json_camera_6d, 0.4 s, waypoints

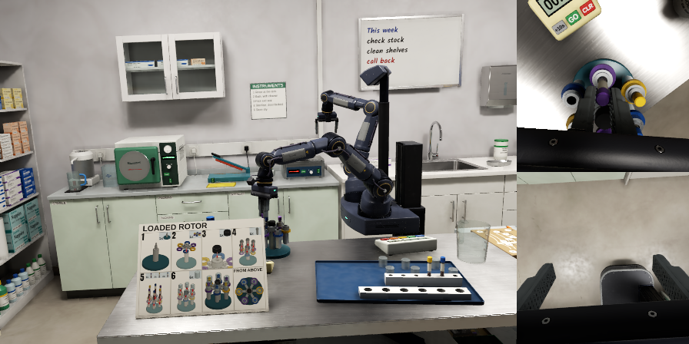R 422 -253 2613, 3 89 45, 100 -6 6, 110. L 21 174 1738, -3 99 12, -70 -10 71, 15. Base. Camera 690, -4 -98 -19
{"right": {"position": [0.422, -0.253, 2.613], "rotation": [-0.078, -0.450, 0.890, 0.997, -0.060, 0.057], "gripper": 0.110}, "left": {"position": [0.021, 0.174, 1.738], "rotation": [-0.713, 0.058, -0.698, -0.700, -0.105, 0.706], "gripper": 0.015}, "base": [0.000, 0.000, 0.000]}

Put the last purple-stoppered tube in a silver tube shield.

{"right": {"position": [0.423, -0.253, 2.612], "rotation": [-0.086, -0.450, 0.889, 0.996, -0.062, 0.065], "gripper": 0.110}, "left": {"position": [0.023, 0.213, 1.746], "rotation": [-0.713, 0.058, -0.698, -0.700, -0.105, 0.706], "gripper": 0.011}, "base": [0.000, 0.000, 0.000]}
